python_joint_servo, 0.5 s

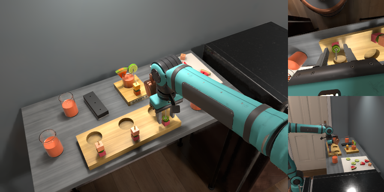R joints -16 -18 118 0 80 5, 450 115 945, 0 0 -100, -20 98 0, 47. Base. Camera -83 330 1625, 69 -18 -70, -29 -96 -5
arm.servo_j([-0.286, -0.319, 2.062, 0.003, 1.396, 0.079])
arm.gripper.move(0.047)
base.move(0.000, 0.000, 0.000)

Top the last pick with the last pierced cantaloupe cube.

arm.servo_j([-0.290, -0.321, 2.028, -0.001, 1.431, 0.075])
arm.gripper.move(0.052)
